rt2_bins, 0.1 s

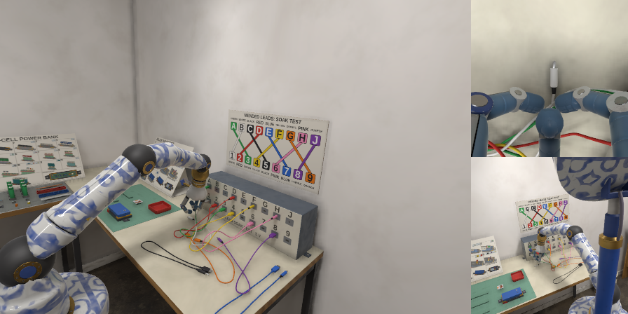R 639 142 44, 1 21 -98, 95 -32 -6, 18, tips 0 -15 133, 14 7 132, 18 -10 95. Base. Camera 30 -677 561, 70 67 -24, 70 -71 6

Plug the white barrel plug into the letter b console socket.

0 128 128 120 128 128 128 223 128 128 128 128 128 128 128 128 128 128 128 128
